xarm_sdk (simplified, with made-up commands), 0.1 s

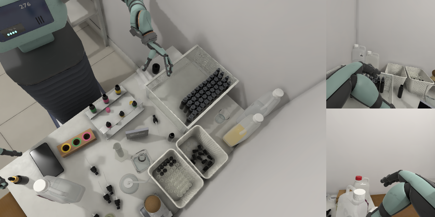R 493 -239 257, 62 39 -68, 76 -52 39, 81, tips 13 -10 103, 18 89 104, 3 90 105. L 431 324 221, 57 -57 -58, -76 -64 -12, 81, tips 13 10 103, 18 -89 104, 3 -89 105. Base. Camera 774 25 928, -26 30 -92, 58 81 9
right.set_servo_cartesian([492.5, -239.2, 257.4, 150.0, -38.1, 75.2])
right.set_gripper_position(850)
right.move_thumb(12.6, -10.3, 103.3)
right.move_index(17.8, 89.0, 104.3)
right.move_middle(3.4, 89.6, 105.3)
left.set_servo_cartesian([431.2, 324.0, 221.0, -168.6, -53.4, -59.1])
left.set_gripper_position(850)
left.move_thumb(12.7, 10.3, 103.3)
left.move_index(17.8, -89.0, 104.3)
left.move_middle(3.4, -89.5, 105.3)
base.move(0.0, 0.0, 0.0)

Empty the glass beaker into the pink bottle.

right.set_servo_cartesian([491.5, -240.1, 257.7, 149.8, -38.3, 75.3])
left.set_servo_cartesian([430.1, 323.1, 221.9, -168.2, -53.4, -59.4])
base.move(18.7, 5.8, -3.9)
